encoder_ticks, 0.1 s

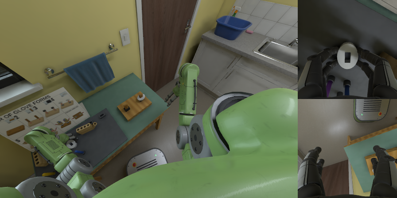R joints 26 -40 93 65 105 165 -11, 381 -342 218, 0 0 -100, 0 100 0, 126, tips 18 -74 147, 18 74 147, -18 74 147, -18 -74 147. L joints 38 -10 54 49 142 114 -125, 410 460 24, 0 0 -100, 65 -76 0, 41, tips 19 29 146, 18 -28 146, -18 -28 146, -18 29 146. Torso joints 732. Base. Camera 98 -24 805, 51 -20 -84, -36 -93 0
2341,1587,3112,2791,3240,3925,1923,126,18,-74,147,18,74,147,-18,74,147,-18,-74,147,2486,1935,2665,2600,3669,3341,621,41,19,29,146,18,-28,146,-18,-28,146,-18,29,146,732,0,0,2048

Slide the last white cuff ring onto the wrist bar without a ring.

2341,1587,3112,2791,3240,3925,1922,126,18,-74,147,18,74,147,-18,74,147,-18,-74,147,2486,1936,2666,2600,3668,3343,620,26,18,8,138,18,3,134,-18,3,134,-18,-3,133,732,0,0,2048
